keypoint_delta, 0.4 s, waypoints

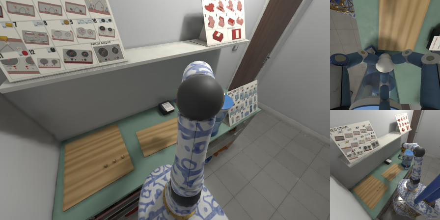R 135 477 495, 0 100 0, 0 0 100, 28, tips 0 -22 132, 20 10 132, -20 10 132. Base. Camera 1622, 0 69 73, 100 0 0

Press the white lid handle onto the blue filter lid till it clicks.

R632448554500500516501500486t500506497i490496495m510494494 B500500500
